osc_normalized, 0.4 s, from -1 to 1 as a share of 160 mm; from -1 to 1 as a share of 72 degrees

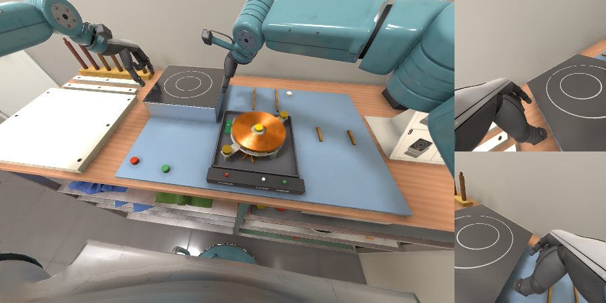R 642 76 110, 0 29 -96, 100 0 0, 40, tips 16 9 124, 15 84 125, 7 44 74. L 642 354 111, 0 -30 -95, -100 0 0, 40, tips 15 -9 124, 15 -84 125, 6 -43 75. Base. Camera 168 9 391, 57 7 -82, 13 -99 0

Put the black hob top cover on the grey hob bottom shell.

[0.009, 0.037, -0.109, 0.008, -0.006, -0.001, 0.16, 0.000, 0.000, 0.000, 0.000, 0.000, 0.000, 0.000, 0.000, 0.000, 0.001, 0.000, -0.109, 0.000, 0.000, 0.000, 0.17, 0.000, 0.000, 0.000, 0.000, 0.000, 0.000, 0.000, 0.000, 0.000, 0.000, 0.000, 0.000]
